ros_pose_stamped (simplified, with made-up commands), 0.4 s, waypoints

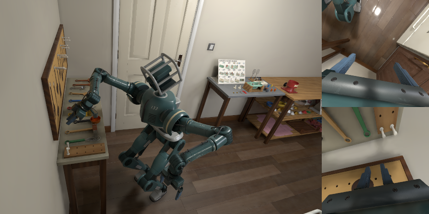R 592 -149 192, 62 -27 -73, 39 92 0, 28. L 317 471 57, 0 0 -100, 0 100 0, 110. Base. Camera 860 816 961, -61 -58 -54, -75 64 15
right_pose: {position: {x: 0.5920, y: -0.1494, z: 0.1925}, orientation: {x: 0.186, y: 0.913, z: -0.075, w: 0.357}}
right_gripper: {position: 0.0282}
left_pose: {position: {x: 0.3171, y: 0.4713, z: 0.0573}, orientation: {x: 0.000, y: 1.000, z: 0.001, w: 0.000}}
left_gripper: {position: 0.1100}
base: {forward: 0.0000, left: 0.0000, turn_left: 0.000}

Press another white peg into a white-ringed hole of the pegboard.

right_pose: {position: {x: 0.6311, y: -0.1097, z: 0.0911}, orientation: {x: 0.190, y: 0.973, z: -0.027, w: 0.125}}
left_pose: {position: {x: 0.3173, y: 0.4715, z: 0.0577}, orientation: {x: 0.000, y: 1.000, z: 0.000, w: 0.000}}
base: {forward: 0.0001, left: 0.0000, turn_left: 0.000}
